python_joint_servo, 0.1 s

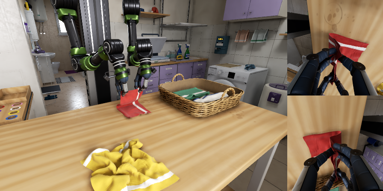R joints -17 11 104 0 -90 -161, 503 -63 990, -28 13 -95, -96 -4 27, 0, tips 0 -8 146, 12 4 148, -12 4 148. L joints -20 11 104 -4 -90 -155, 500 42 991, -27 -15 -95, 96 4 -27, 0, tips 0 7 146, 12 -5 147, -12 -4 148. Torso joints 733. Base. Camera 1190 -361 1263, -79 49 -36, 53 85 0
right.servo_j([-0.295, 0.184, 1.821, 0.000, -1.564, -2.818])
right.gripper.move(0.000)
right.move_thumb(0.000, -0.008, 0.146)
right.move_index(0.012, 0.004, 0.148)
right.move_middle(-0.012, 0.004, 0.148)
left.servo_j([-0.349, 0.190, 1.815, -0.062, -1.570, -2.700])
left.gripper.move(0.000)
left.move_thumb(0.000, 0.007, 0.146)
left.move_index(0.012, -0.005, 0.147)
left.move_middle(-0.012, -0.004, 0.148)
torso.move(0.733)
base.move(0.000, 0.000, 0.000)

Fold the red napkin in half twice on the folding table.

right.servo_j([-0.276, 0.265, 1.665, 0.028, -1.568, -2.837])
right.move_thumb(0.000, 0.008, 0.138)
right.move_index(0.012, -0.010, 0.141)
right.move_middle(-0.012, -0.011, 0.140)
left.servo_j([-0.318, 0.262, 1.672, -0.028, -1.571, -2.710])
left.move_thumb(0.000, -0.010, 0.137)
left.move_index(0.012, 0.007, 0.141)
left.move_middle(-0.012, 0.012, 0.140)
